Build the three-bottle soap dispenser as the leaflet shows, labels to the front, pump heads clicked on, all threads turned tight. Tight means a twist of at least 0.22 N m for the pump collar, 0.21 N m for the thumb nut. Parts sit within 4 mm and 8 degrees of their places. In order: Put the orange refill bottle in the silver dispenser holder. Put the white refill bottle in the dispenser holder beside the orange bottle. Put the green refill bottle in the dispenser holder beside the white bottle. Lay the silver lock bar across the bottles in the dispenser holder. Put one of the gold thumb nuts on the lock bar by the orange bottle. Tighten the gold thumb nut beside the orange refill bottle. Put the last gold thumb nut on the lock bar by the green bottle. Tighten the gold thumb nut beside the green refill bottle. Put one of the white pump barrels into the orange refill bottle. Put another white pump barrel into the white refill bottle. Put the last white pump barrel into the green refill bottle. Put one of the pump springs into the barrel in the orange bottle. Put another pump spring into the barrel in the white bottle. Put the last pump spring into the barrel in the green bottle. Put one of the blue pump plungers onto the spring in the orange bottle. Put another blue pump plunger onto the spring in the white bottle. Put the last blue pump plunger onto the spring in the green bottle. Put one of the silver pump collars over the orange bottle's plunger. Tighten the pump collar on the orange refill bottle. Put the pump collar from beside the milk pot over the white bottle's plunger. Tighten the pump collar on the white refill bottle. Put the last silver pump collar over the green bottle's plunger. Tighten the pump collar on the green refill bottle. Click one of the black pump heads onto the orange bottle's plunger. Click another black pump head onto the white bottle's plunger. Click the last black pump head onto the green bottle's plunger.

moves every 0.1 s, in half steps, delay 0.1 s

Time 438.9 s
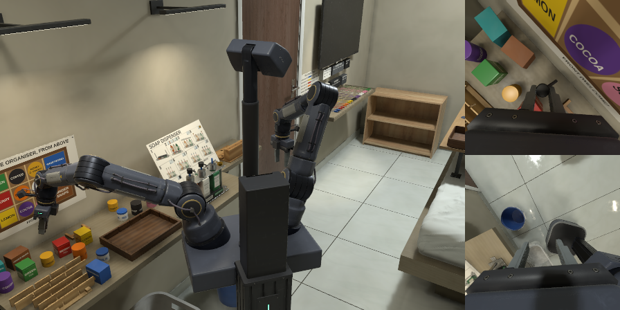C524 R551698661500600499556499417055e578600599 L310720573471596498495500600024e384637530

L612470576500560498500e537450488
L616470577500560500500e536454494
L613470574500558500500e531462497
L614470576500560498500e529466500
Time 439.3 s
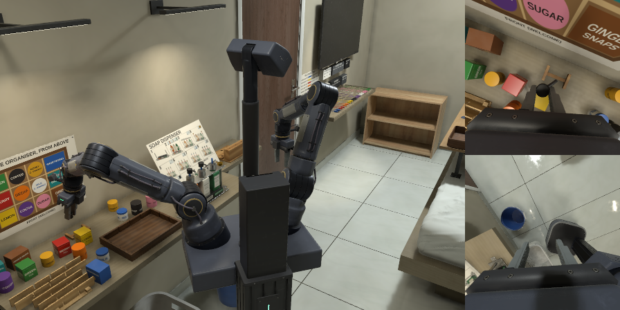C524 R551698661500600499556499417055e578600599 L333714589473596509536501593024e391626527

L611470573500558498500e522474503
L614468576500560498500e519480506
L613470572500558498500e513486507
L617470575500560498500e504492511
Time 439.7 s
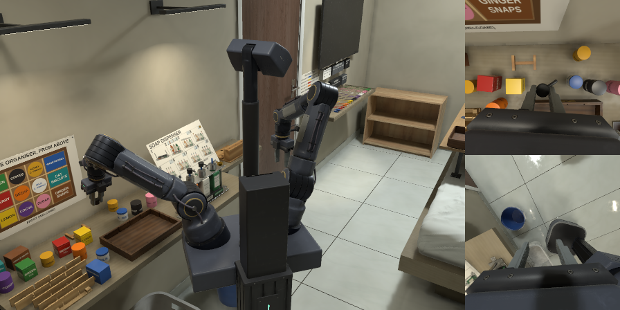C524 R551698661500600499556499417055e578600599 L356708604480596519571501570024e397620528

L613468574500560498500e497498516
L615468574500560498500e489504522
L613470572500558500500e481510529
L613470572500558500500e475514538
